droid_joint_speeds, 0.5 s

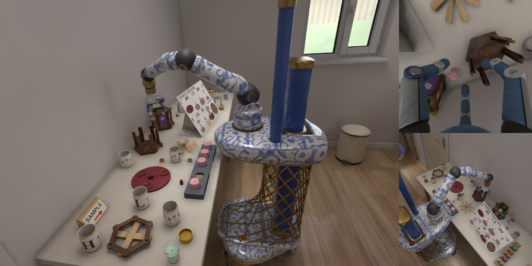R joints -20 52 -51 78 42 70 -67, 598 -85 999, -2 2 -100, 85 53 0, 69, tips 0 -42 146, 37 21 146, -37 21 146. Torso joints 594. Base. Camera 81 1051 1491, 20 -87 -46, -98 -18 -8

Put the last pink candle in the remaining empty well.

[0.60, 0.48, 0.14, -0.92, 0.08, 0.26, 0.13, 0.51, 0.000, 0.000, 0.000, 0.000, 0.000, 0.000, 0.000, 0.000, 0.000, -0.002, 0.000, 0.000, 0.000]
